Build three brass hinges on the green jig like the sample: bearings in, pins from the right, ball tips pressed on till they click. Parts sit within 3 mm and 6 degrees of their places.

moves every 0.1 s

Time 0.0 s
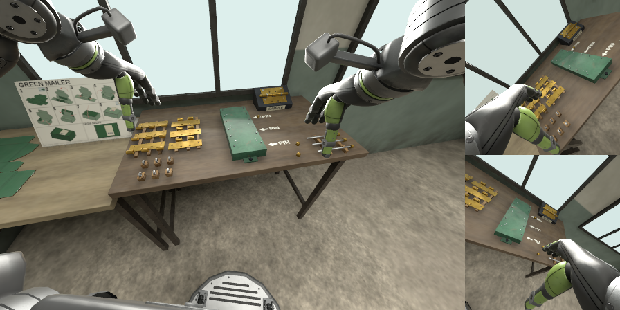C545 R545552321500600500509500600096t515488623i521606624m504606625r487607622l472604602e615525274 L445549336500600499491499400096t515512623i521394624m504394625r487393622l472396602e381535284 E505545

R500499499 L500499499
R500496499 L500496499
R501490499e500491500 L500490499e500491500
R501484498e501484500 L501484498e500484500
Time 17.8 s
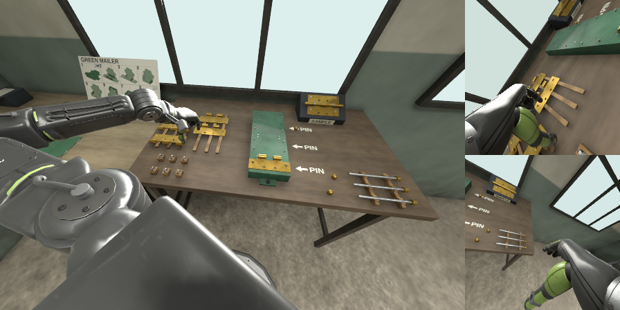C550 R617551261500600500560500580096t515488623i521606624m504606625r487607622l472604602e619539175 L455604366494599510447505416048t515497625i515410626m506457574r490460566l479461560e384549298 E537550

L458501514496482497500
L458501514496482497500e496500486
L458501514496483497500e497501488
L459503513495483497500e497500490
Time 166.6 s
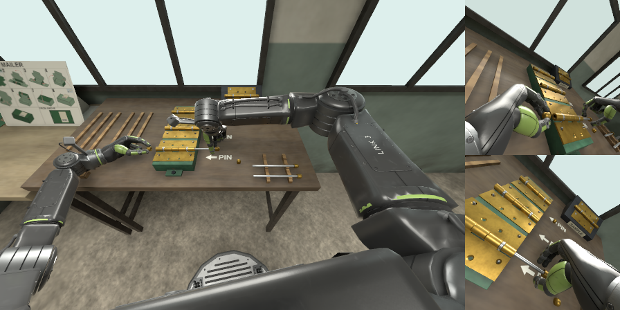C550 R479611353501599489498511599025t515526624i523567625m507567625r490541565l478540559e557551326 L415612353596527500500500400009t515467624i524443625m506442625r490458556l478458551e390601256 E490550

R515499498509500500500r500499501
R512499497508500500500l500499501
R507498498505500500500
hold
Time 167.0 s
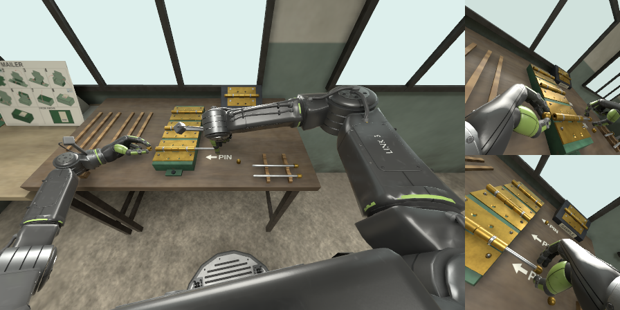C550 R484610353500600501498499600024t515527624i523567625m507567625r490540566l479539560e562550325 L415612353596527500500500400009t515467624i524443625m506442625r490458556l478458551e389600256 E490550

hold
hold
R502499499
R503498499t500504500i500496500m500495500
R502498499
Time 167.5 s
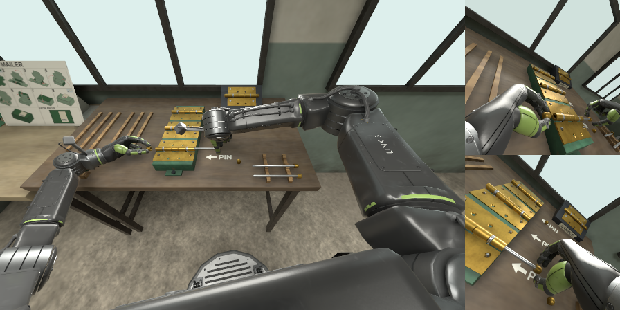C550 R484610353501600500498500600023t515528624i523566625m507566625r490540566l479539560e562550325 L415612353596527500500500400009t515467624i524443625m506442625r490458556l478458551e389600256 E490550

Rt500504500i500496500m500494500
Rt500504500i500496500m500494500
Rt500504500i500496500m500494500
Rt500504500i500496500m500494500
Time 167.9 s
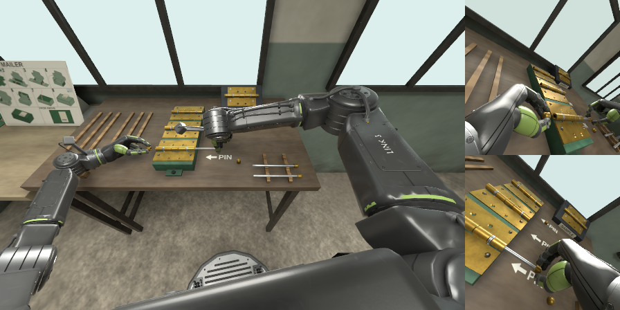C550 R484610353501600500498500600012t515532624i524561625m507558626r490540566l479539560e562550325 L415612353596527500500500400009t515467624i524443625m506442625r490458556l478458551e389600256 E490550

Rt500499500i500501500m500494500
Rt500501500i500499500m500496500
Rt501506499i500496499m499499499l500500499
Rt501510497i499494498m499498497r500500497l501500497
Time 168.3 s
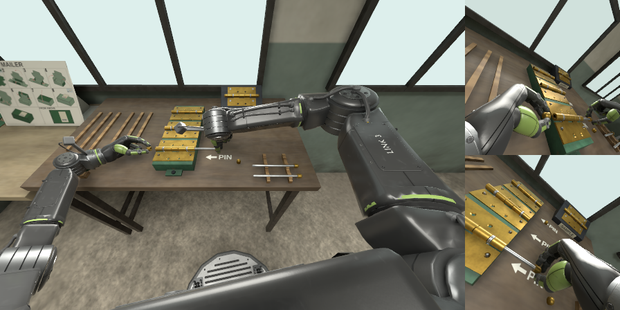C550 R484610353501600500498500600009t515532625i524561626m507553626r490540566l479539560e562550325 L415612353596527500500500400009t515467624i524443625m506442625r490458556l478458551e389600256 E490550

R499499499t501508498i499496499m499499498
R490499499t501505499r500500497l501501497
R480499499t501506498i499495498r500500497l501500497
R473499499t501508498i499494498r500500497
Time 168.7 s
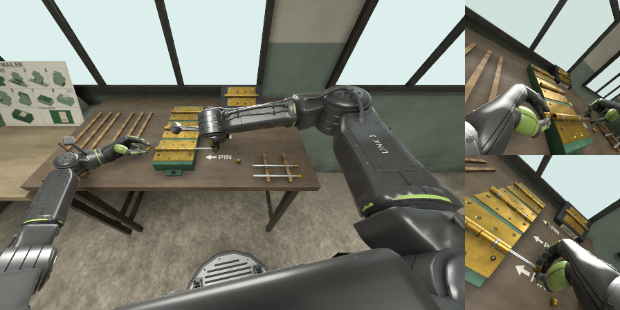C550 R480610353501600500498500600008t514534624i524561626m506552624r490540562l479539556e557550326 L415612353596527500500500400009t515467624i524443625m506442625r490458556l478458551e389600256 E490550

R471499499r500500497l500500498
R473499499r500500497l500501498e472501500
R476500500e475498498 L502498499
R482500500m500499500r500501498l500501498e481501499 L506498499500501501500
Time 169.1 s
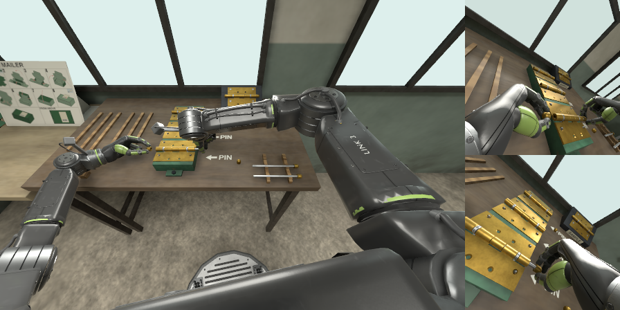C550 R468611353501600500498500600007t514534624i523560625m506552624r491540559l479540553e546551326 L415612353596527500500500400009t515467624i524443625m506442625r490458556l478458551e390601256 E490550

R488499500t502509497e487503500 L511499498499501502500
R495499500t502510497i499494498l500501499e494502500 L512498499499501501500
Rm500499499r499501499l500501499e498501501 L510498499
Rt502511496i499493498 L507498499
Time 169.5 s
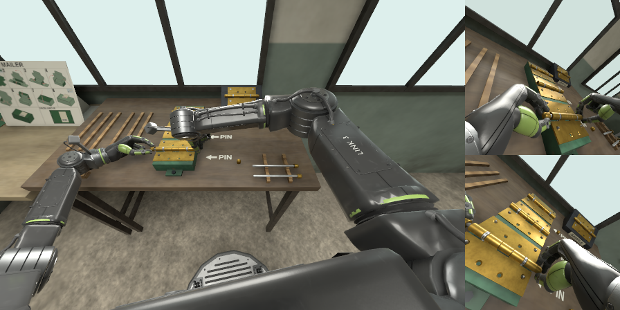C550 R464610353501600500498500600007t514534624i523560625m506552624r490541557l479541552e542551325 L419612352596528498499499400009t515467624i524444625m506442625r490458556l478458551e390601256 E490550

Rl500501499
Rt503511497r500501499 Lt501489497
Lt501488497i499505499r500499500
Rt503514496i499492498m500498500r500501499 Lt501485495i499506498m500506498
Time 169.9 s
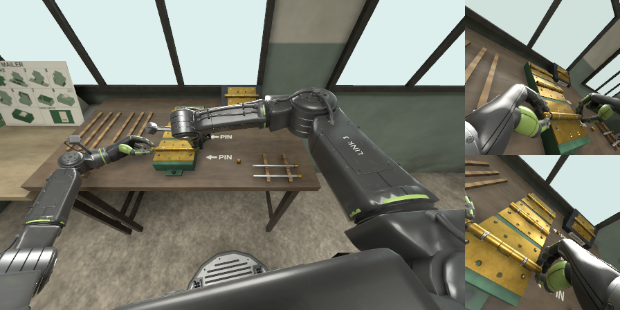C550 R465610353501600500499500600007t514534624i523560625m506552623r490542556l478542551e543551325 L420612352596528498499499400008t515466624i524444625m506442625r490457556l478458551e390601256 E490550

R500499499t504523491i498488496m500494497r500501500l500500501 L504499499t503477491i498511496m500510496
R499499499t505527489i498486495m500492496 L505499499t503472488i497513494m499513494
R498500499500500501500t505528488i498485494m500491495 L506499499i497513494
R497499499i498484494m499493497 L507499499i497513495m499514494
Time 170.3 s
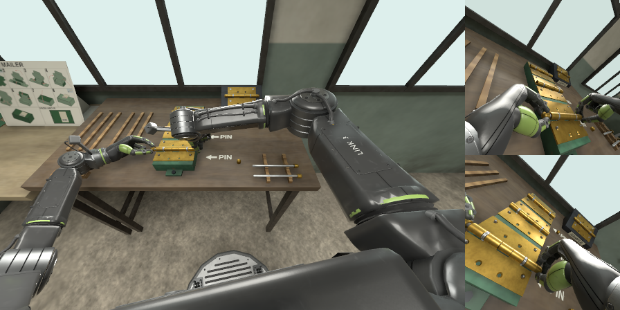C550 R465610353501600500499500600003t514535624i524560626m506547621r490543556l478542552e542552326 L420612352596528499499499400006t514465624i523445625m505442625r490457556l478458551e390601256 E490550

R495499499m499498500l500500499 L509499499t504473488m500514493
R493500498t505528488m500500501 L511500499
R492500497 L513500499
R490500497t505527488i497486494m500497498 L515500499
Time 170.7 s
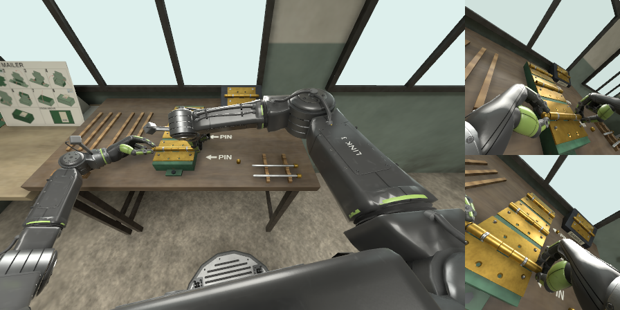C550 R464610353501600501500499600002t513535624i524560626m506545621r490543556l478542551e541552326 L421612352596528499499499400006t514465623i524445625m506442625r490457556l478458551e389602255 E490550

R489500497 L514500498
R488500497 L514500498
R488499496 L514500498
Lt504474489
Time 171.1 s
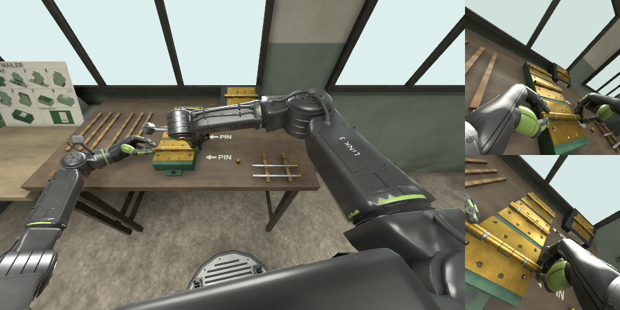C550 R463610353502600501500499600002t513535624i523560625m505545620r490543556l478542551e540552325 L421612352596529500500499400006t514465623i524446625m506442625r490457556l478458551e389602254 E490550

hold
hold
R493499497t505524490i499487495m500498499r500500499 L508500498t504477491i498510496m500513495
R497499498t505522492i499488496m500499500 L503500499t504479492i498509496m500512495
R501499499t504520492i499488496m501500500 L499500500t503480493i498508497m500511495
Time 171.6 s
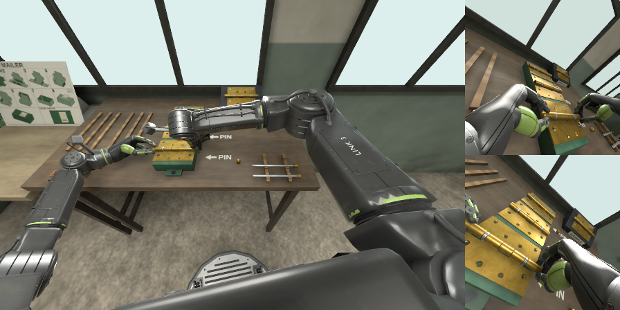C550 R464610352501600500500500600002t513535624i523560625m505545620r490543556l478542551e541552325 L421612352596528499499499400006t514465624i524446625m506442625r490457556l478458551e389602255 E490550

R505500499t503515495i499491497m500500501 L496500500t502485495i498506497m500509496
R507500500t500505499i499497499m500499500 L494500500t500495499i499502500m500503499
R507500501t499498500i499500500m500501500 L493499500t499500500i500499500m500499500
R506499501t499496500i499502500m500503500 Lt499502500i500498500m499497500
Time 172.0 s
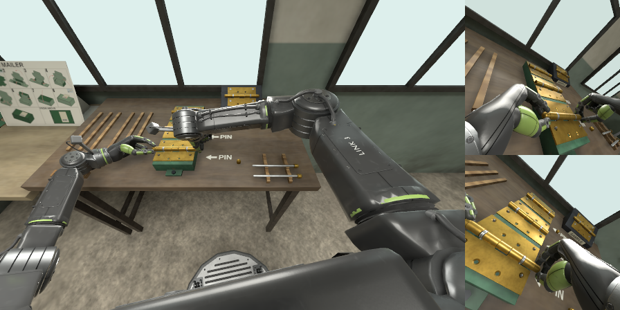C550 R466611353500600500499500600002t514536624i524560625m506546621r490543556l478542551e544552326 L420612353596528498498499400009t515467624i525444626m506441626r490457556l478458551e390601256 E490550

Rt499494500i500506500m500505500e501497501 L496499499t499504499i500496499m499495499
Rt500494501i500506500m500514503r500498503l501498504 Lt500508500i500490500m500493500r500502503l501502502
Rt501496501i500502500m500515503r500498506l500499503 Lt500505500i499489500r500501503l500501503
Rm500512503r500499505l501498506 Li499494500r500502507l501502506
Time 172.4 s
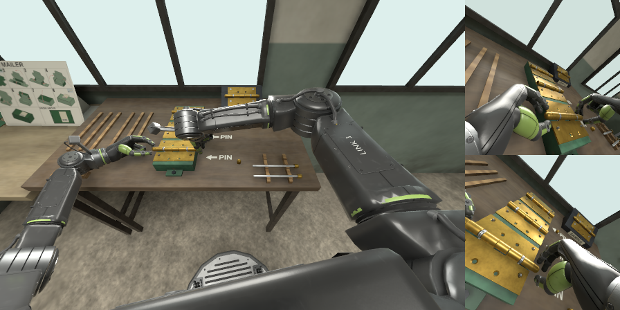C550 R466611353500600500499500600018t513529624i523566626m506558623r490541559l478540553e545551326 L419612352596528498498499400023t515473624i524435625m506434626r490458558l479460553e390601256 E490550

Rt501499500m500506502r500500503l500499503 Lr500500504l500501505
Rt501500500m501503501r500500502l500500502 Lr500500504l500500503
Rr500500502l500500502 L502499499r500500502l500500502
R502499499r500500502 Lr500500502
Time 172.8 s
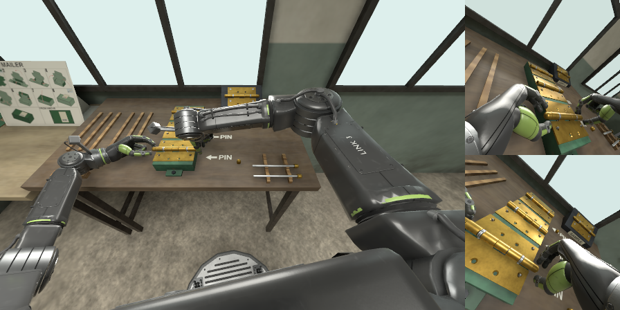C550 R466611353500600500499500600021t515528624i523565626m506565625r490541562l478540557e545551325 L419612352596528498498499400025t515473624i524433625m506433626r490459564l478460558e390601256 E490550

Rr500500502
Rr500500502l501500501 Lr500501501
Rr500500502l501500501 Lr500501501l500500501
R504495499 L496495499
R509487499r500499501l500500501 L487489499500500501500
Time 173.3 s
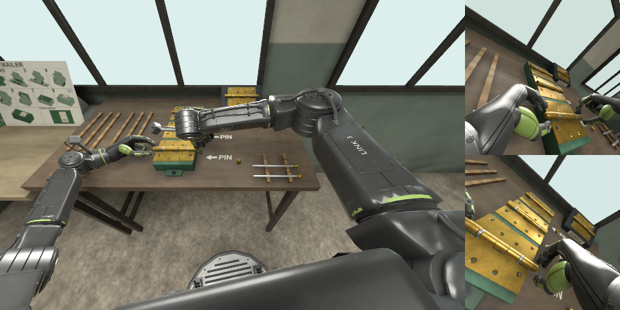C550 R467610352500600500499500600021t515528625i523565626m507565625r490541565l479539559e546551326 L419612352596528498498499400025t515473624i524433625m506433626r490460566l478461560e390601256 E490550

R515477499 L481483499500500505500
R518470498 L483481499501500511500
R516470498e514481499 L488482499501499515500
R512475498499501500500e509486499 L492484499501499517500
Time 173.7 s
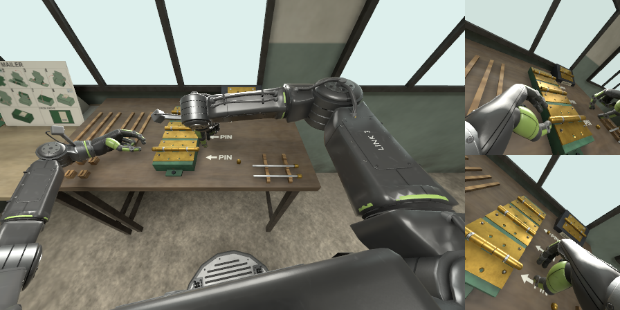C550 R473599352500600501499499600021t515528625i523565626m507565625r490540566l478539559e552545326 L411605352591541499499500400025t515473624i524433625m506433626r490460566l478461560e385595256 E490550

R507484499e505491499 L494485499500500517500
R503493499e501498500 L494485499500500517500
Re499500500 L495487499500500517500
L495486499501499517500
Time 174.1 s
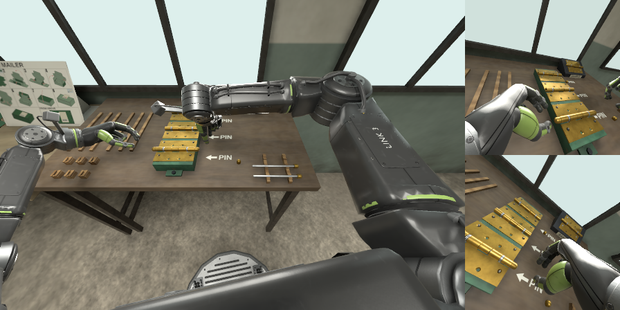C550 R475595352500600500500500600021t515528625i523565626m507565625r490540566l478539559e554543325 L407601352578563499499500400025t515473624i524433625m506433626r490460566l478461560e380587255 E490550

L495486498501499516500
L495485498501500516500
L496488499500500514500
L498491499500500511500
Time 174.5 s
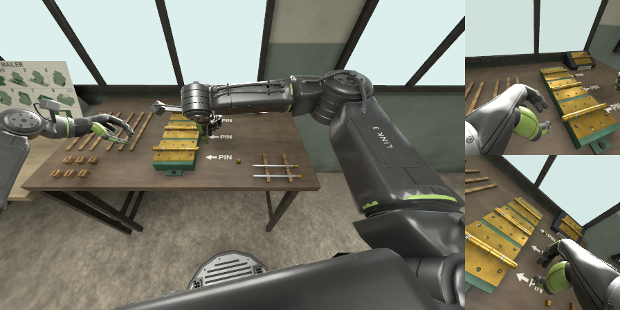C550 R475595352500600500500500600021t515528625i523565626m507565625r490540566l478539559e554543325 L404596352562579500500500400025t515473624i524433625m506433626r490460566l478461560e377581256 E490550

L499494499500500507500
hold
hold
hold
hold
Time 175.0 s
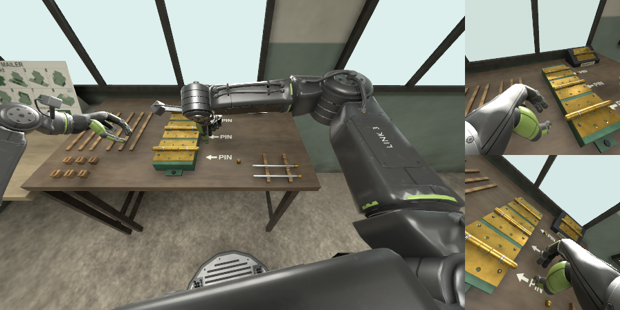C550 R475595352500600500500500600021t515528625i523565626m507565625r490540566l478539559e554543325 L403595352557582500500500400025t515473624i524433625m506433626r490460566l478461560e376580256 E490550

hold
hold
R500499499
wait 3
B503503496
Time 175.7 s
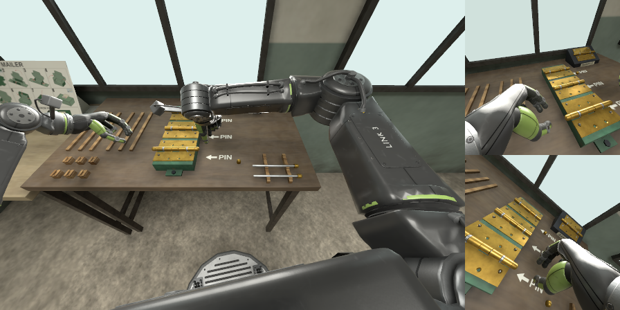C550 R475595352500600500500500600021t515528625i523565626m507565625r490540566l478539559e553543325 L403595352557582500500500400025t515473624i524433625m506433626r490460566l478461560e376580256 E490550

B511511484
B522522467
B532531452
B538536444
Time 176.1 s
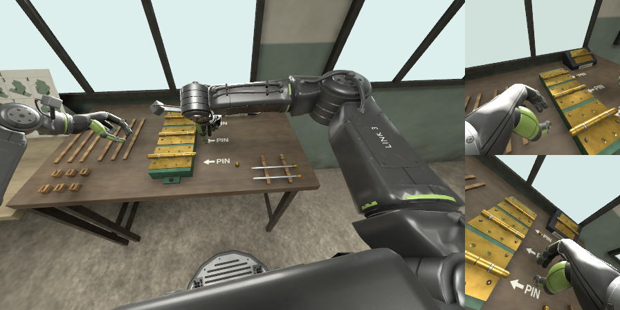C550 R474595353500600500500500600021t515528625i523565626m507565625r490540566l478539559e552543327 L403594353556583501500501400025t515473624i524433625m506433626r490460566l478461560e375580257 E490550

B539537442
B536534447
B528527458
B517516474
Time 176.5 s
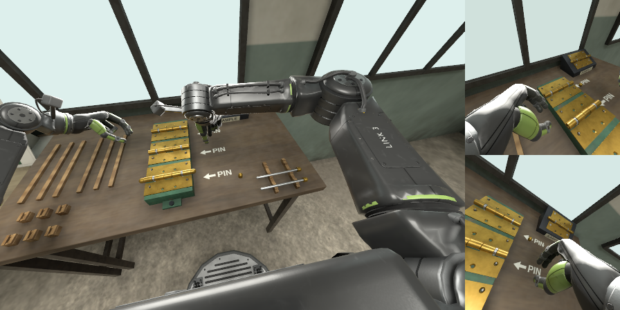C550 R475596352500600499500501600021t515528625i523565626m507565625r490540566l478539559e555543324 L404596352557582500500500400025t515473624i524433625m506433626r490460566l478461560e378579255 E490550

hold
hold
hold
hold
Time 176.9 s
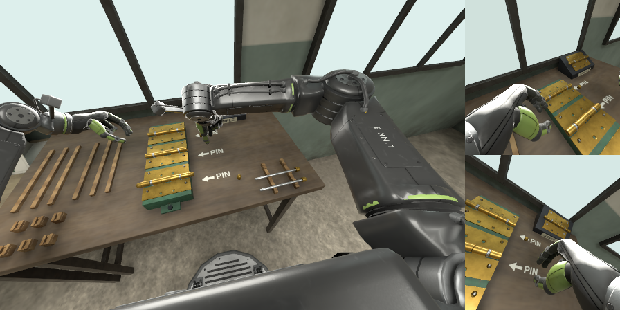C550 R475595352500600500500500600021t515528625i523565626m507565625r490540566l478539559e553542326 L404594352556583500500501400025t515473624i524433625m506433626r490460566l478461560e375579256 E490550

hold
hold
hold
hold
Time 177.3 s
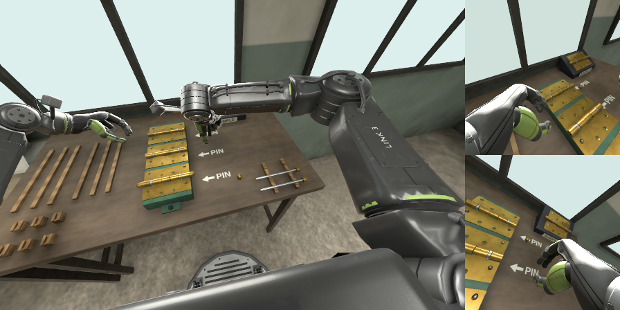C550 R475596352500600499500501600021t515528625i523565626m507565625r490540566l478539559e554543325 L404595352557582500500500400025t515473624i524433625m506433626r490460566l478461560e377580256 E490550

hold
hold
E504500
E518500
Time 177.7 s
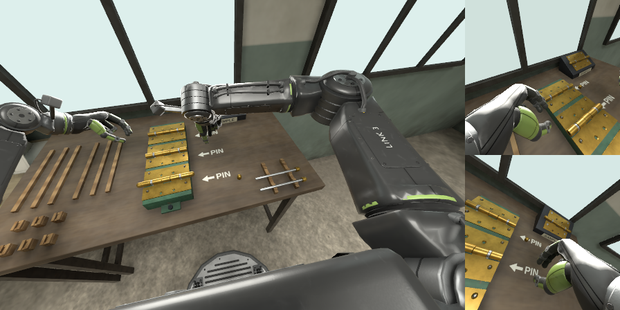C550 R475595352500600500500500600021t515528625i523565626m507565625r490540566l478539559e554543325 L404595352557582500500500400025t515473624i524433625m506433626r490460566l478461560e376580256 E490550

E535500
E543500
E533500
hold
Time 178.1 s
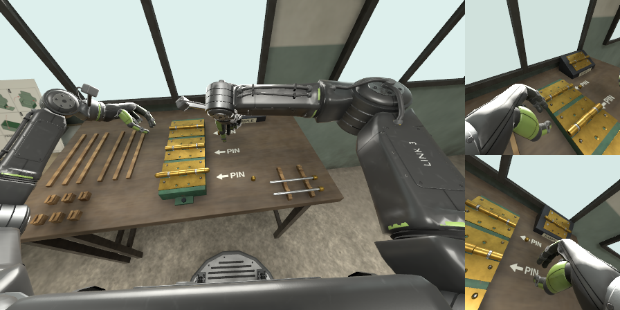C550 R493595354500600500515500599021t515528625i523565626m507565625r490540566l478539559e567543316 L423595365556582492485500401025t515473624i524433625m506433626r490460566l478461560e381580274 E498550

hold
hold
hold
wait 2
R512500493499499500500 L515500493502503503500t500503500i500497500m500497499
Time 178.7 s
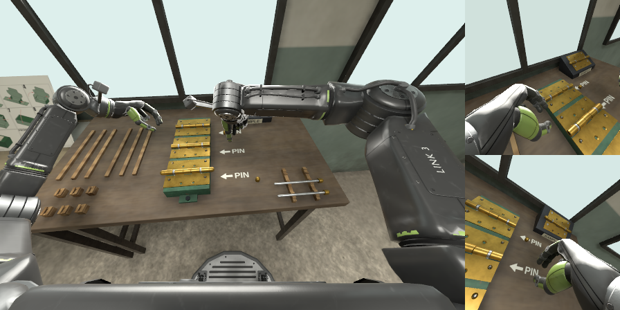C550 R496595355500600500517500599021t515528625i523565626m507565625r490540566l478539559e569543314 L426595367556582490483500402025t515473624i524433625m506433626r490460566l478461560e382580277 E500550

R524502487497497500500 L530501486504506506500
R537504481495496501500 L543502480506509509500m500497500
R544504478494495501500 L550502478507510511500
R546504476493494500500e548500480 L554504476507511512500
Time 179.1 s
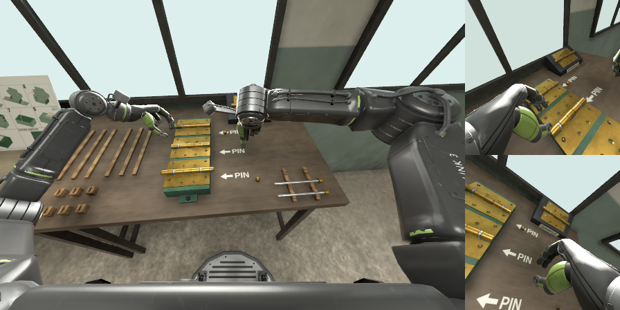C550 R510597347500600493512507599021t515528625i523565626m507565625r490540566l478539559e584544310 L442597360544589491471505405030t514476624i524430625m506430625r490460566l478461560e383581277 E500550

R546505476493494500500 L554504476507511512500
R545505476493495500500 L553504475507511511500
R545505476493495500500 L553504475507511511500
R546505476494495500500 L553504476507512512500
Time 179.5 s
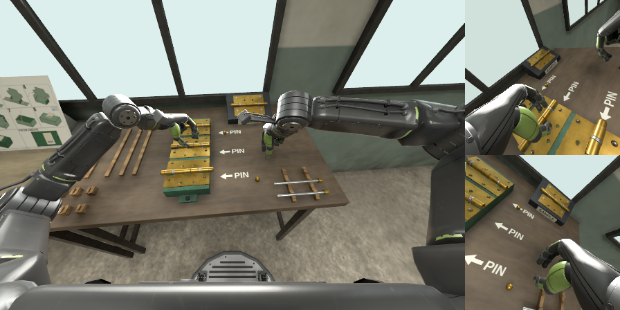C550 R529599337501599483503517599021t515528625i523565626m507565625r490540566l478539559e604546299 L464599350527596495454508412031t514476624i524430625m506430625r490460566l478461560e388584282 E500550

R546505476494494501500 L554504476508512512500
R546505476493494501500 L554504475508511511500
R544506477493495500500e533502458 L553504475507511511500
R541512478494495500500 L552505475507511512500
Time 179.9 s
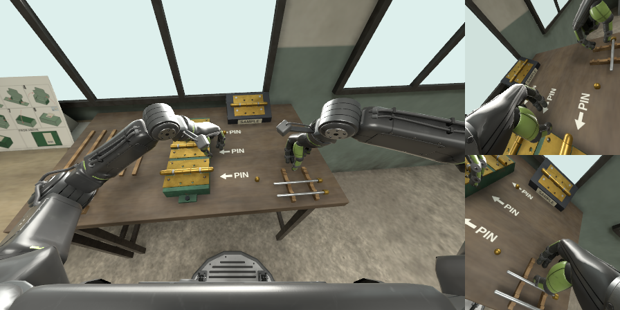C550 R549602327501597474495526596021t515528625i523565626m507565625r490540566l478539559e619548281 L486602340509600503438508422031t514476624i524430625m506430625r490460566l478461560e401586294 E500550

R535518481495496500500 L552505475507511512500
R522522488497497500500 L552505475507512511500
R509520495 L552506475507512511500
R501512498499500499500 L548511476507511511500
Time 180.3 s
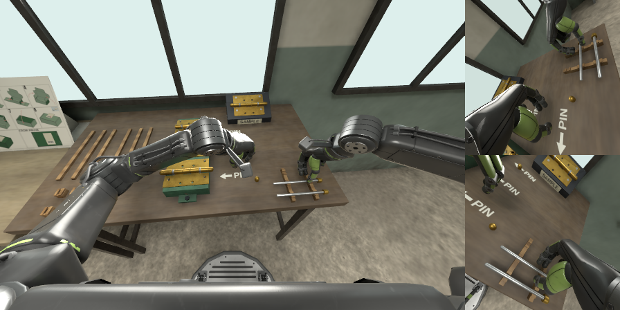C550 R559611322502595470490530595021t515528625i523565626m507565625r490540566l478539559e625551271 L508604330493599514424504435031t514476624i524430625m506430625r490460566l478461560e422586305 E500550

L543516479506509509500
L527521486504506506500
L511523493
L501515497
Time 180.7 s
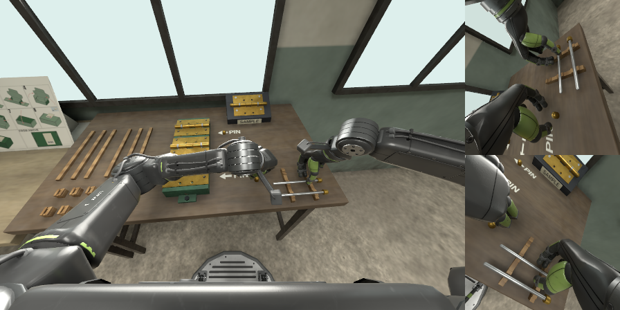C550 R559612322503595469491531595021t515528625i523565626m507565625r490540566l478539559e625552271 L520613324484596521418499442031t514476624i524430625m506430625r490460566l478461560e435588307 E500550

hold
hold
hold
hold
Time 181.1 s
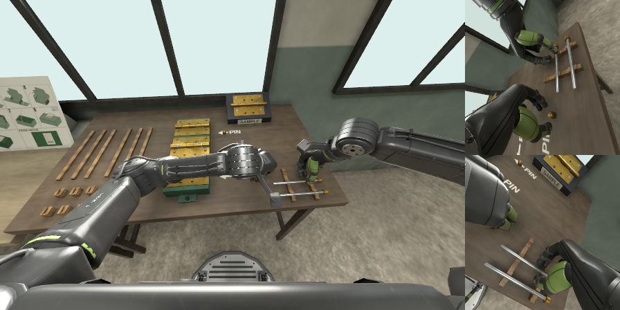C550 R559612322503595469491531595021t515528625i523565626m507565625r490540566l478539559e625552271 L521614324485597521418500442031t514476624i524430625m506430625r490460566l478461560e435589306 E500550

hold
R498499500 L498499500
R497499500 L497499500
L497499500e496496502
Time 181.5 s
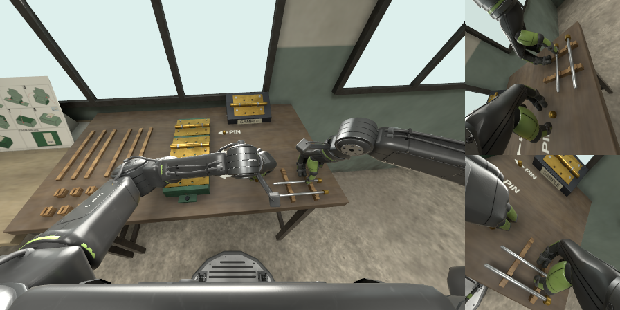C550 R559612322503595469491531595021t515528625i523565626m507565625r490540566l478539559e625552272 L520614324485597521418500442031t514476624i524430625m506430625r490460566l478461560e434589306 E500550

Le498496502
hold
hold
R500505499 L499506499
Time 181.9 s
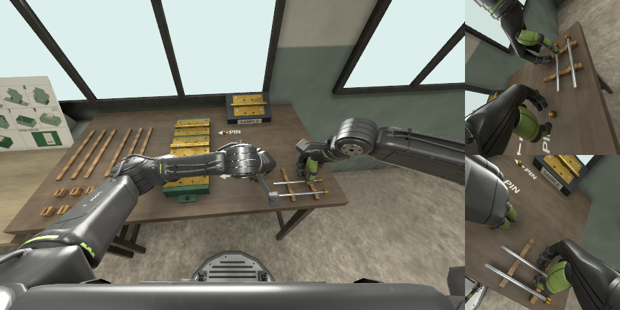C550 R559612322503595469491531595021t515528625i523565626m507565625r490540566l478539559e625552272 L520615324485597521418500442031t514476624i524430625m506430625r490460566l478461560e434588307 E500550

R500511500501500500500t500501500i500499500 L499513499501501500500t501497500i500503500m500503500
R500514500t501505499i500497499m500498499r500500499 L498515499t501496500i500501500m500502499l501500499
R499512500t500503500i500498500m500497500r500501500 L498513499t500498500i500502500m500503500l501500500
R499506499t500504499i500498500m500498500 L499508499t500498500m500502500
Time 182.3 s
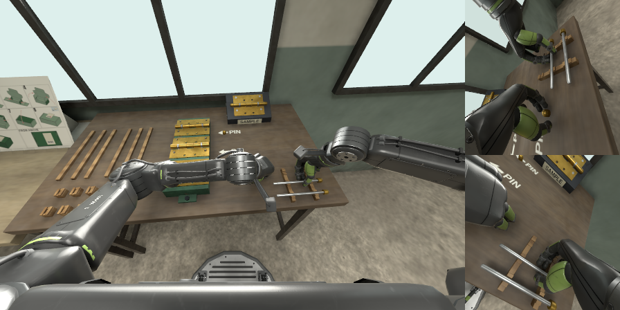C550 R559618322503595469491531595016t515532624i523563625m507563625r490540566l478539559e625554272 L520621324485596522418500443025t515473624i524432625m506433625r490460566l479461559e432591305 E500550

R499501499t500507498i500497499m499497499r500500498l501500498 Lt500500501
Rt500499500i500499500m499500500r500499500l501500500 Lt500497499
Rt500501501i500496500m500496500r500500501 Lt501493499i500503500m500503499r500500497l500500497
Rl500500501 Lt501490497i500505499m500504498
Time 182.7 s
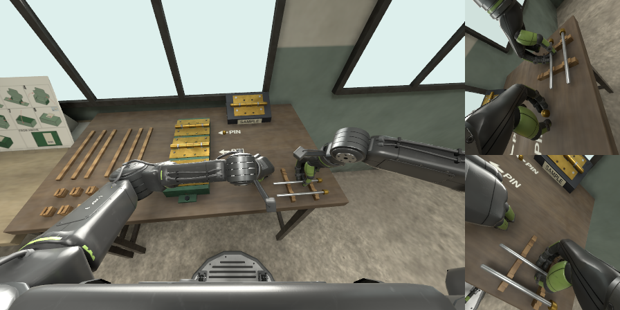C550 R559618322503595470491531595011t515534624i523560625m506560625r490540566l479539559e625554272 L520621324485596522418500443019t516468623i523434625m506435625r490460564l479461558e432591305 E500550

Rt500503500i500496500m500496500 Lt501491498m500504498r500500497
Rt500504500i500496500m500496500 Li500504499m500503499r500500497l501500498
Rt500504500i500496500m500496500 Lt500498500i500502500l501499498
Rt500500501m500496500 Lt500498500r500500497l501499498
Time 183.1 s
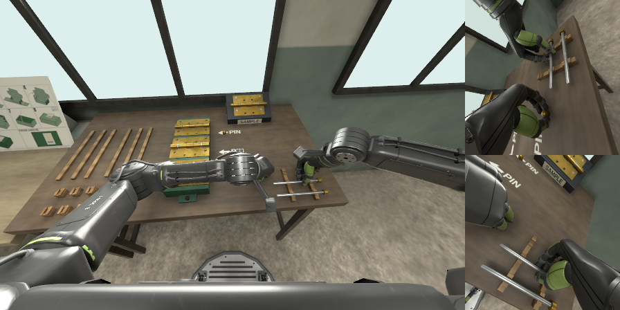C550 R559618322503595470491531595005t515536625i524556626m506557625r490540566l479539559e625554272 L520621324485597522418500443011t516463622i524437624m506438624r490460561l479460555e432591305 E500550

Rt500503499i500499499m500499499r500500499 Lt500497499i499502500r500500497l500500498
Rt501508497i499497498m500498498r500500498l500500498 Lt500495499i499504500m500503500l500500498
Rt501512495i499495498m500496497r500500497 Lr500499497l500500498
Rt501511496r500500497l501500497 Li500504499l500499498
